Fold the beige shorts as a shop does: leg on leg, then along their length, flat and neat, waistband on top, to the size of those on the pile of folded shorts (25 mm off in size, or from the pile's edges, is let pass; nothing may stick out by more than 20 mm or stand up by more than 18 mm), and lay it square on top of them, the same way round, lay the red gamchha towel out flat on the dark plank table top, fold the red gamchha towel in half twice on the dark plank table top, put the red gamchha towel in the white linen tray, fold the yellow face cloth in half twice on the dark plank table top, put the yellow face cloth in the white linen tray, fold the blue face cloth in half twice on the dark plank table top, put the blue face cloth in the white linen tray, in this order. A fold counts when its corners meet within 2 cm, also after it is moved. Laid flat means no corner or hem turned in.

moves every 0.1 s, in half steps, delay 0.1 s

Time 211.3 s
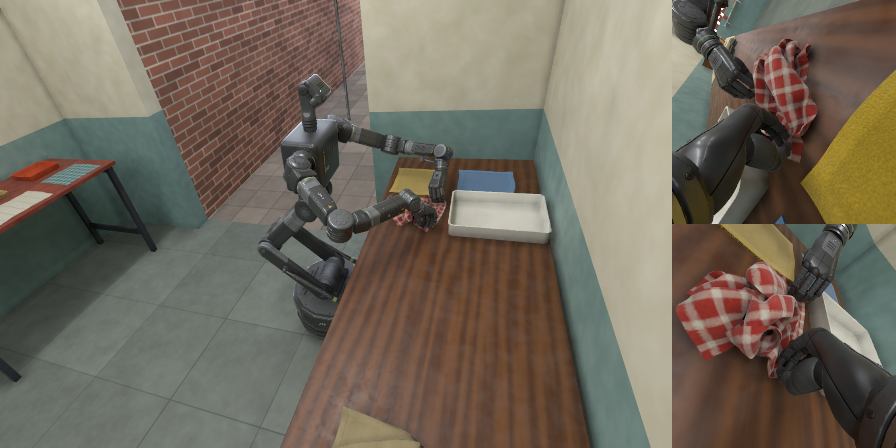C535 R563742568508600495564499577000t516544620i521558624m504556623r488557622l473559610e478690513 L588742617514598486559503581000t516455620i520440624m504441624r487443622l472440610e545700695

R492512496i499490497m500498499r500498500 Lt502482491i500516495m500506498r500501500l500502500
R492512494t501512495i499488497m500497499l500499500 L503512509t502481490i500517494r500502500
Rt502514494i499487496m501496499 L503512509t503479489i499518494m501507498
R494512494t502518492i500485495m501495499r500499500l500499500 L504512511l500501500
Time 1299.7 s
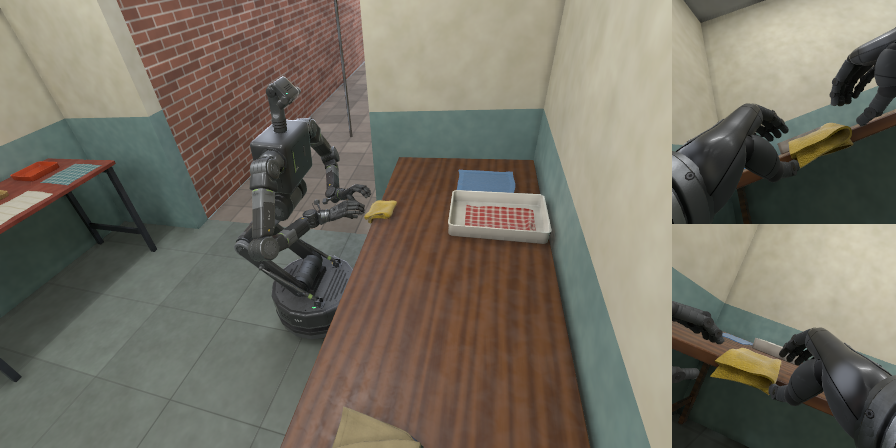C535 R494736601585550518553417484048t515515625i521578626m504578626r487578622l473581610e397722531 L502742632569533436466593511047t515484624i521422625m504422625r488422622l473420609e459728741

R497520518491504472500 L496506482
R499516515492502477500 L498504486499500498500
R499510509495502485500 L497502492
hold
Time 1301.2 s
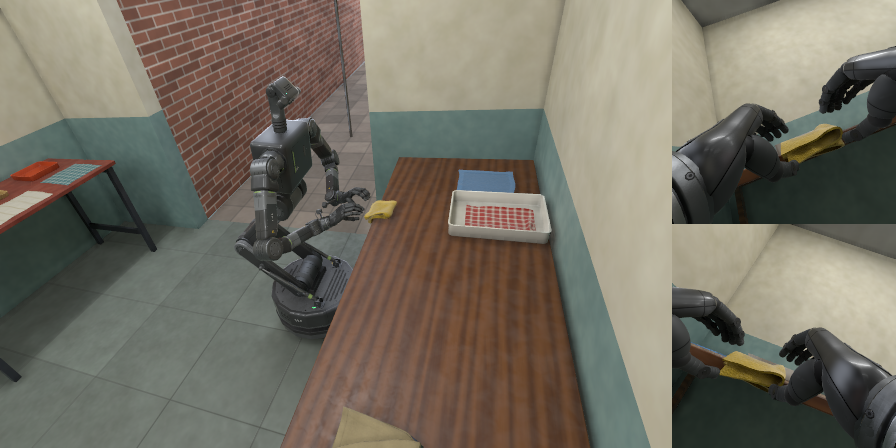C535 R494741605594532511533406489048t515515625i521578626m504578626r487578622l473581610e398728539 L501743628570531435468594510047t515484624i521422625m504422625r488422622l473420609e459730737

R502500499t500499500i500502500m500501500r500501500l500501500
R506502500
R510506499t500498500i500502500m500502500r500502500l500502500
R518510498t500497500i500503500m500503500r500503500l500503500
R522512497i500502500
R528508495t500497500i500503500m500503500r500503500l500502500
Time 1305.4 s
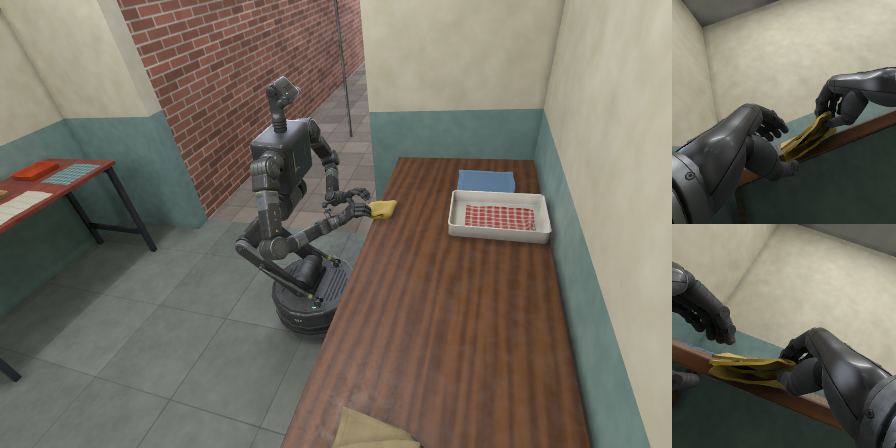C535 R505738602594531511532406489002t517543621i521560624m504561624r487559622l472561609e404729539 L501743628570531435468594510047t515484624i521422625m504422625r488422622l473420609e459730737

R498504501t502523488m501493497
R498504501i499482493
R498504501t502524488i498482493m500492497r500499500l500499500
Rr500499500
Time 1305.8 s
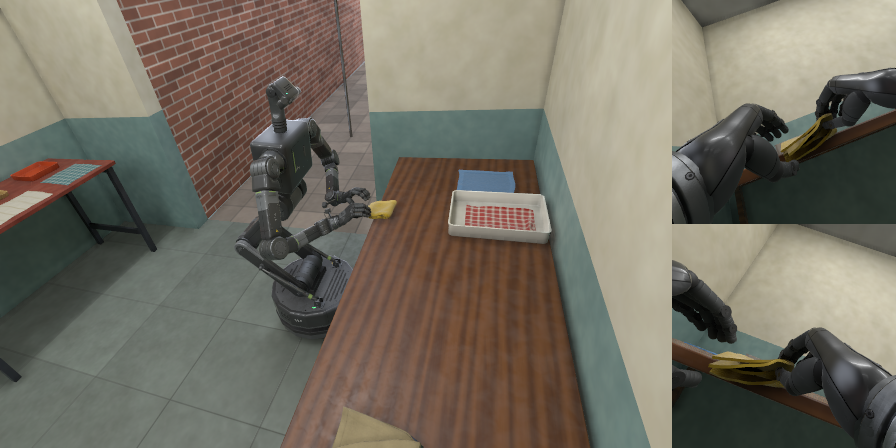C535 R504739602594531511532406489002t517543621i521559625m505560624r487556622l472558609e404729539 L501743628570531435468594510047t515484624i521422625m504422625r488422622l473420609e459730737

R500502500
Ri500481493r500499500l501499500
Rt503525488i500480493r500499500
Rt503525487r500499500l500499500
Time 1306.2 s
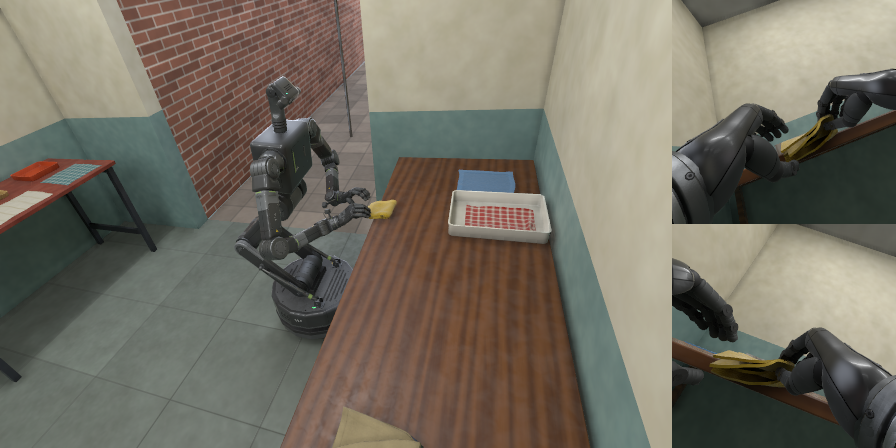C535 R504740602594531511532406489001t516543621i521560625m504559624r487555622l472557609e404729539 L501743628570531435468594510047t515484624i521422625m504422625r488422622l473420609e459730737

Rt502526486m500491496r500498500l500498500
Ri497480491m500490496
hold
Rt502527486
Ri496480492
L504500499t500501500i500499500m500499500r500499500l500499500
L509502495
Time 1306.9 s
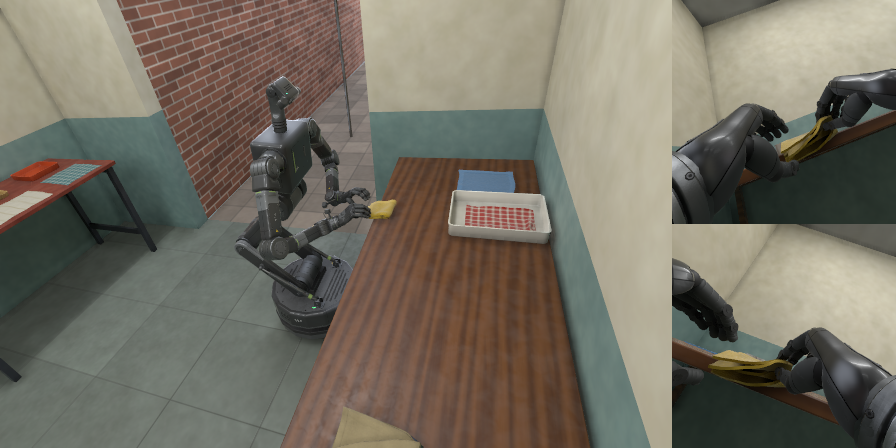C535 R504740602594531511532406489001t517543622i523559626m503559625r487553622l473555609e404729539 L501743628570531435468594510047t515484624i521422625m504422625r488422622l473419609e459730737

Ri497479491r500499500l500499500 L516504492t500503500i500497500m500497500r500497500l500497500
L523506488
L530504488i500497500m500498500r500497500
Ri502478491 L534502487
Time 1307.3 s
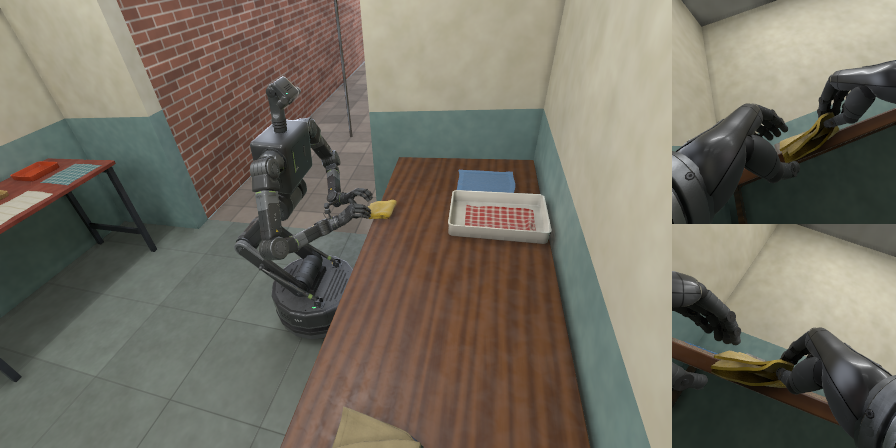C535 R504740602594531511532406489001t514543622i517559626m503558625r487552622l472554609e404729539 L504744626570531435468594510052t515487624i521420625m504419625r487419622l473417609e460731736

L532498489t500501500i500499500
L527494491
Rm501490496 L517486494t500497500i500501500m500501500r500503500l500502500
Rt501528485i493481492 L509474497t501491500i500504500m500502500
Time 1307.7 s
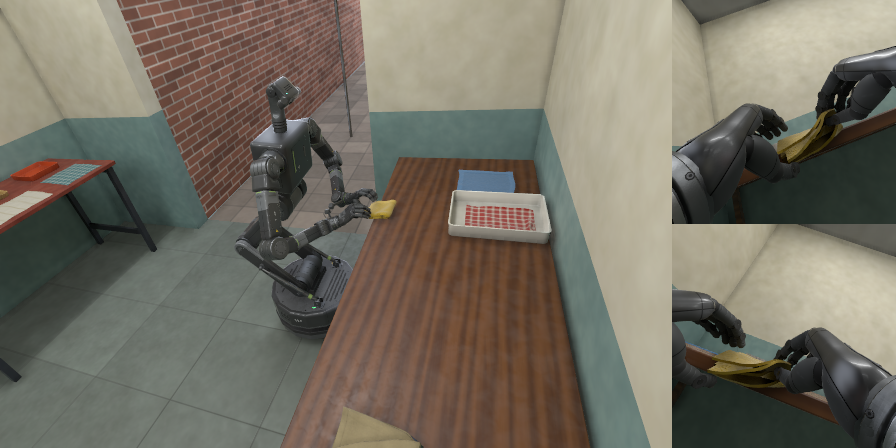C535 R504740602594531511532406489000t518543622i527558626m503559625r487552622l472554609e404729539 L510744624570531435468594510054t515488624i521418625m504419625r487418622l473417609e463731733

L504470499t500496500i500505500m500504500r500504500l500504500
L502476499t500491499i500506500r500506500l500506500
Ri495479491 L502488499t500499500i500502500r500502500l500503500
L504494499t500497500i500502500m500502500r500505500l500504500
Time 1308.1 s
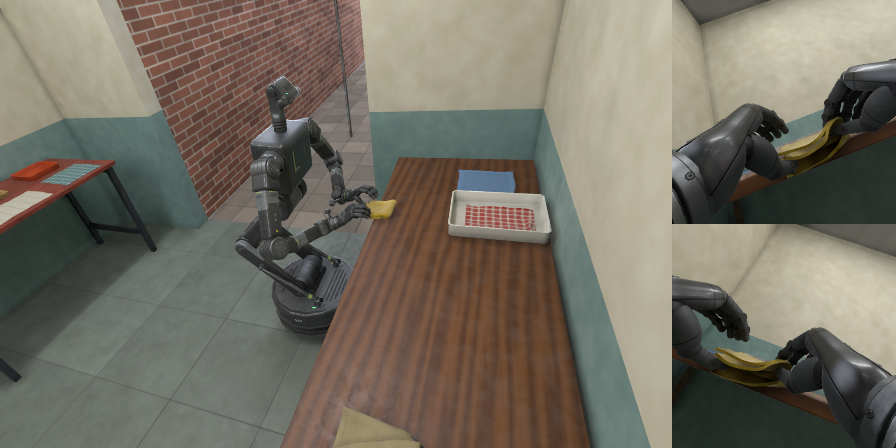C535 R504740602594531511532406489000t517543622i524559626m503558625r487552622l472554609e404729539 L511739624570531436468594510040t515479624i521424625m504423625r487424622l473422609e464731734

L506494500t501490498i500506499m500504499r500506500l499505500
L508496499t500501500i500501500m500501500r500503500l499502500
L506496498t500493499i500504500m500503500r500504500l500504500
L506498498t499503501i500501500m500502500r500501500l500501500
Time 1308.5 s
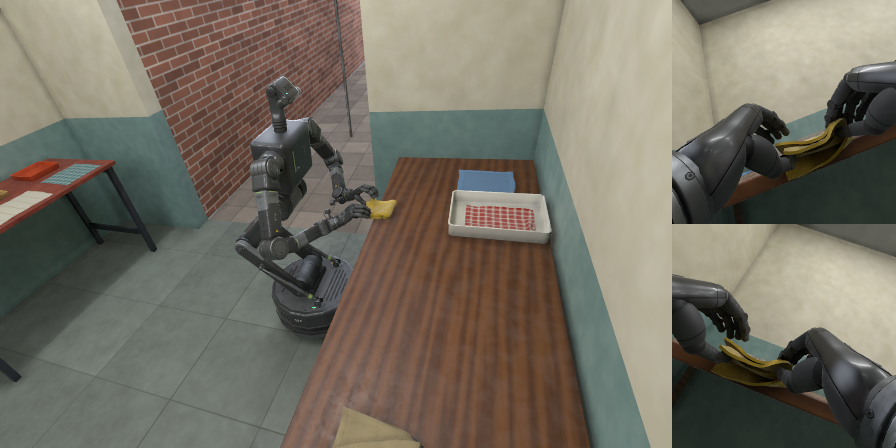C535 R504740602594531511532406489000t516543622i522559626m503558625r487552622l472554609e404729539 L512738624570531435468594510034t516476624i521427625m504425625r488428622l472426609e464730734

Lt500498500i500502500m500501500r500503500l500503500
Lt501488497i500507499m500504499r500503500l500503500
Lt500499500i500500501m500501500r500501500l500501500
L502498499t500495499i500503500m500502500r500502500l500502500
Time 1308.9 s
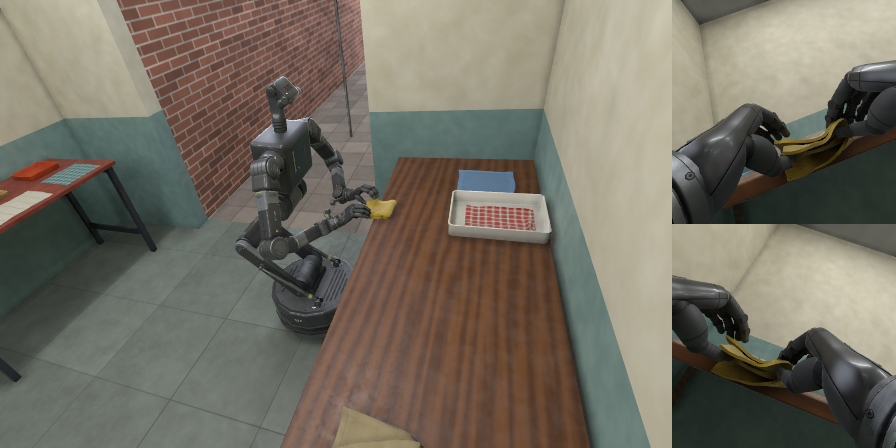C535 R504740602594531511532406489000t516543622i522559626m503558625r487552622l472554609e404729539 L512738624570531435468594510022t516468623i521433625m504429625r488432622l472430609e464730734

Lt499507502i500499501r500499500l500499500
Lt499503501i500502500m500504500r500501500l500502500
Lm500504500
Lt500496499i500504499m500501500r500505500l500505500
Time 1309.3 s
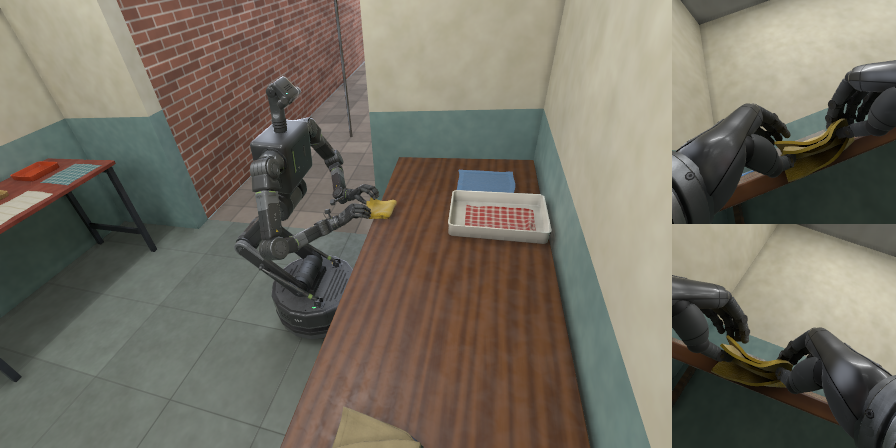C535 R504740602594531511532406489000t516543622i522559626m503558625r487552622l472554609e404729539 L512738624570531436468594510025t515472624i521433626m504431625r488432622l472431609e464730734

Lt500500501i500501500m500501500r500501500l500500501
L500500500t500499500i500501500r500504500l500503500
Lt501491498i500505499m500503500r500504500l500504500
Lt500499500i500501500m500503500r500500499l500501500
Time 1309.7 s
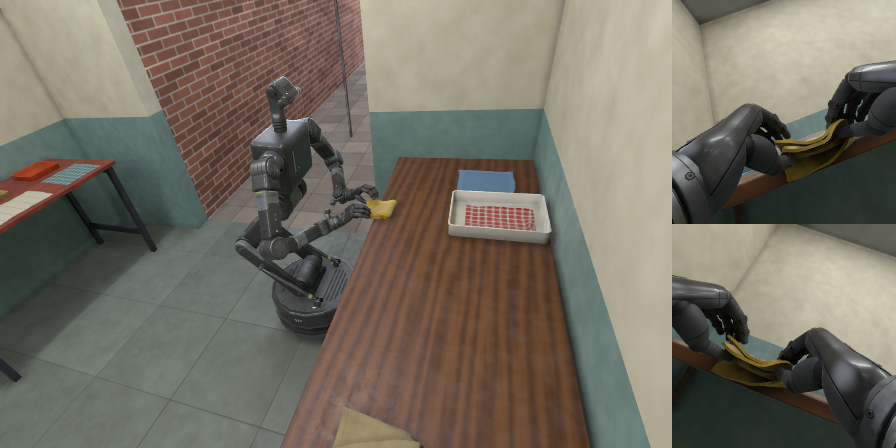C535 R504740602594531511532406489000t516543622i522559626m503558625r487552622l472554609e404729539 L512738624570531435468594510021t515471624i521435625m504433625r488436622l472434609e464730734

Lt501493498i500503499m500501499r500502500l500502500
Lt501483494i500509497m500504498r500502500l500502500
L502502499t503472489i499515495m500507498l500503500
Lt503476489i499513495m501507498
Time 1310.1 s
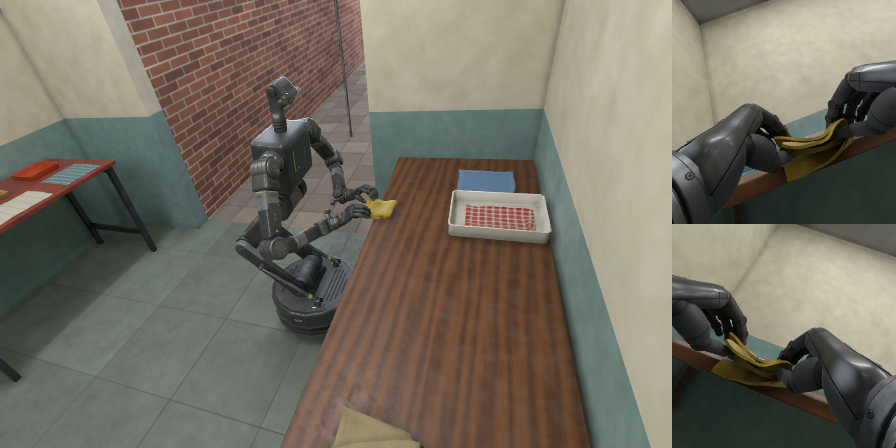C535 R504740602594531511532406489000t516543622i522559626m503558625r487552622l472554609e404729539 L512738624570531435468594510005t516459621i521440624m504437624r488439622l473437609e464730734

L500502500t503478489i499515495m501506498r500502500l500502500
L500502500t503477488i499516494m500506498r500503500l500502500
L498504501i499517494l500502500
Lt503477488m500506498r500502500l500502500
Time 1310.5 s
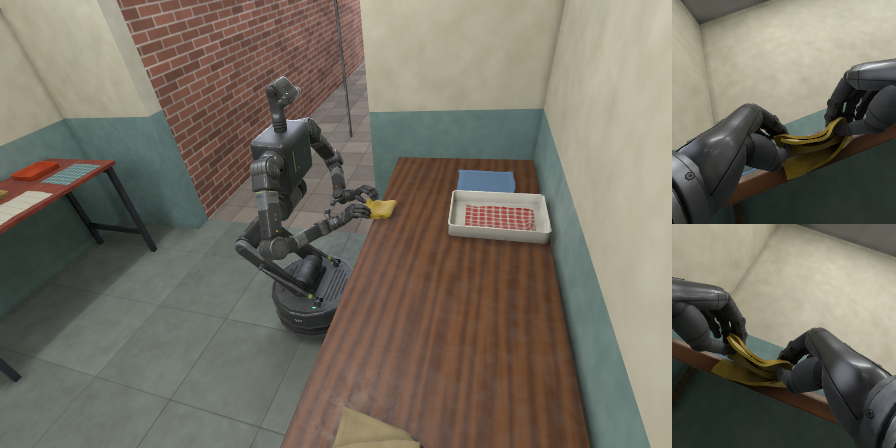C535 R504740602594531511532406489000t516543622i522559626m503558625r487552622l472554609e404729539 L512739624570531436468594510002t516457621i520440624m504440623r488442622l473439609e464730734

L500504500t503476488i500518494l500502500
L500504500r500502500
Li500519493m500506498l500502500
L500502500t504475487m500507498
